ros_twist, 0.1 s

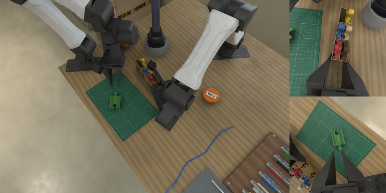R 218 -174 69, 38 -1 -93, -10 -99 -3, 21. L 216 -26 29, -56 -28 -78, -44 90 -1, 32. Camera 594 -69 647, -48 0 -88, 7 100 -4

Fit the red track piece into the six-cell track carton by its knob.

right_twist: {linear: {x: -0.029, y: 0.105, z: 0.117}, angular: {x: 0.63, y: 0.18, z: -0.77}}
right_gripper: {position: 0.021}
left_twist: {linear: {x: 0.000, y: 0.000, z: 0.000}, angular: {x: 0.00, y: 0.00, z: 0.00}}
left_gripper: {position: 0.031}
